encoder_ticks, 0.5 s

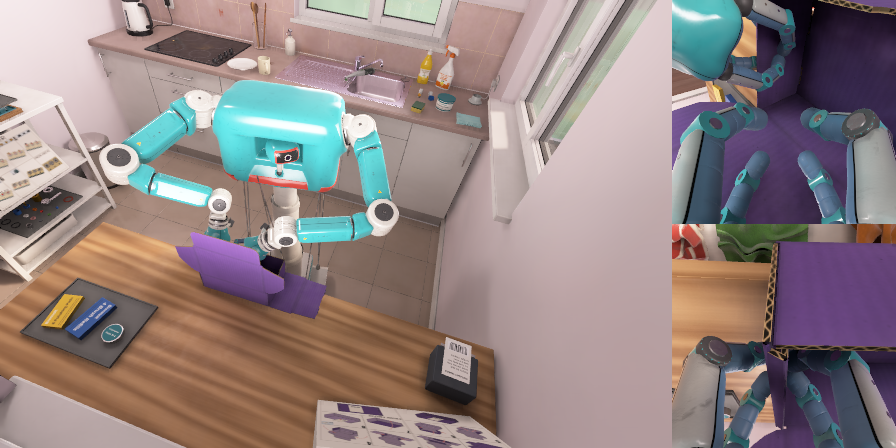R joints 74 43 -96 123 44 -80 70, 394 -158 913, 42 -8 -91, 75 60 29, 13, tips 0 -17 120, 9 0 118, 0 9 118, -18 0 121. L joints 62 31 -71 99 73 -39 32, 432 -67 983, 11 -75 -66, -69 42 -59, 38, tips 0 26 123, 26 0 123, 0 -25 123, -25 0 123. Torso joints 533. Base. Camera 1042 236 1840, -69 0 -72, -10 99 10
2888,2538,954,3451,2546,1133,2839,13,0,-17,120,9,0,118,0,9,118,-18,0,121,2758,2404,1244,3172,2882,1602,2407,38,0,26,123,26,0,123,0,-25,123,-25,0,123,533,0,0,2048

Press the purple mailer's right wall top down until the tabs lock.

2887,2538,953,3450,2544,1134,2839,0,0,-14,119,6,0,117,0,4,116,-10,0,118,2748,2355,1251,3096,2972,1653,2247,25,0,20,123,19,0,123,0,-18,123,-19,0,123,533,0,0,2048
